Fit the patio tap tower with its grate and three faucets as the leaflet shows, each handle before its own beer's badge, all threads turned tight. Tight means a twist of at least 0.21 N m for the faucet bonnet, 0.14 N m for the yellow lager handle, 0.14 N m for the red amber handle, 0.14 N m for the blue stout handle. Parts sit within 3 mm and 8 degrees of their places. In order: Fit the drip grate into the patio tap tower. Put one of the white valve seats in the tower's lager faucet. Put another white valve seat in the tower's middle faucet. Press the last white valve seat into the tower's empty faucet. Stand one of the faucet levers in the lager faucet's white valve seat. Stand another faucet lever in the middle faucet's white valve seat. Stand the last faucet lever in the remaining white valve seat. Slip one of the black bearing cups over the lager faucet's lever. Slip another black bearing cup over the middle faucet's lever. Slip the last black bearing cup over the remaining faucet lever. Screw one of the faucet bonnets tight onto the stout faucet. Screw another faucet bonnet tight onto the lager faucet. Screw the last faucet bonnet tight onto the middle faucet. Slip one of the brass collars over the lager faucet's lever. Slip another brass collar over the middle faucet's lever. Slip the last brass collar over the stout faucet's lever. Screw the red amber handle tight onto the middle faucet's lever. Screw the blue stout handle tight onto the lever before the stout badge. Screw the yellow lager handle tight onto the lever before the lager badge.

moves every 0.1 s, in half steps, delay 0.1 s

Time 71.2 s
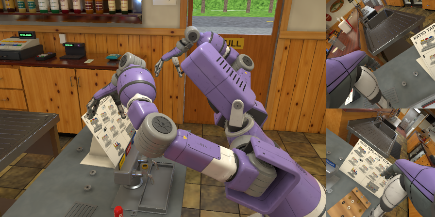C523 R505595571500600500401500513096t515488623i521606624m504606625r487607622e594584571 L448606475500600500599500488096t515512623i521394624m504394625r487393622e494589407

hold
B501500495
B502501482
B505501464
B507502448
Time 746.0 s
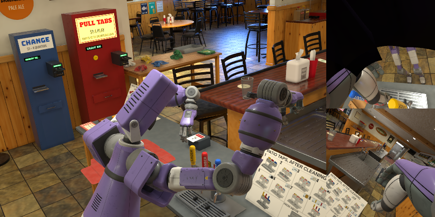C522 R600623514524593527568464564047t515516625i524577625m506577625r490540566e539647461 L511689621502600502536498593046t515484624i524423625m507423625r490460566e453650655

L426478448e447488513
L442482458
L458486469
L479492486
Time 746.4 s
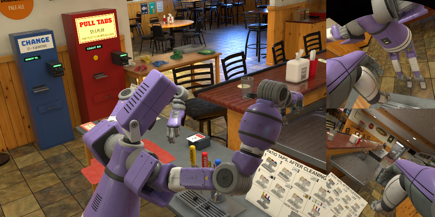C522 R600623514524593527568464564047t515516625i524577625m506577625r490540566e539648461 L498685612502600502536498593046t515484624i524423625m507423625r490460566e442647658

hold
hold
hold
hold
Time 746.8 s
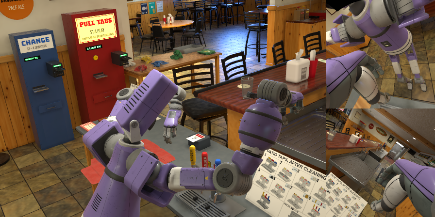C522 R600623514524593527568464564047t515516625i524577625m506577625r490540566e539648461 L494684609501600501536498593046t515484624i524423625m507423625r490460566e440647659

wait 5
L499500498
hold
hold
hold
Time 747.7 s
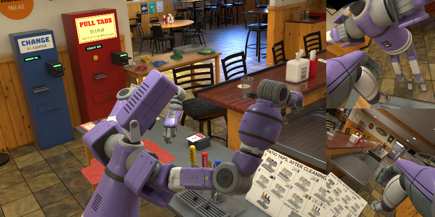C522 R600623514524593527568464564047t515516625i524577625m506577625r490540566e539648461 L494684609501600501536499593046t515484624i524423625m507423625r490460566e440647659

hold
hold
hold
hold
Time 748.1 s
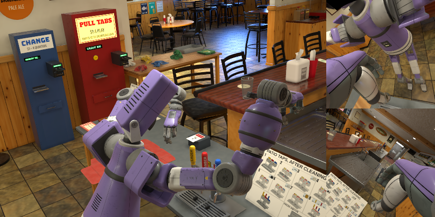C522 R600623514524593527568464564047t515516625i524577625m506577625r490540566e539648461 L494684609501600501536499593046t515484624i524423625m507423625r490460566e440647659

done
